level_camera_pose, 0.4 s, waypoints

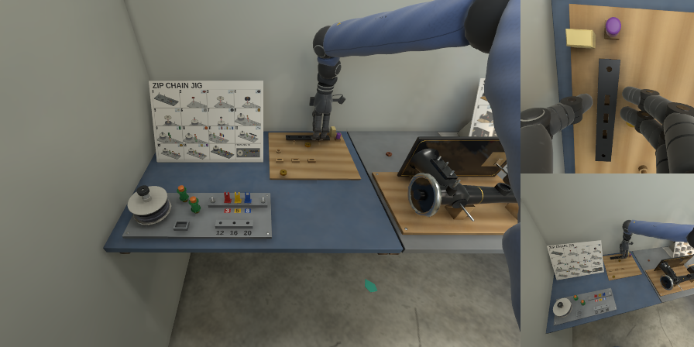R 239 544 845, 0 100 0, -1 0 -100, 39, tips 0 -32 177, 15 30 178, -15 30 178. Base. Head -5 43. Camera 595, 0 68 73, 100 0 0
R560636461500600500499500400039t500500500i500500500m500500500 B500500500 E500500

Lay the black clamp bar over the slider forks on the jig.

R560641461500600500499500400039m500499499 E500501
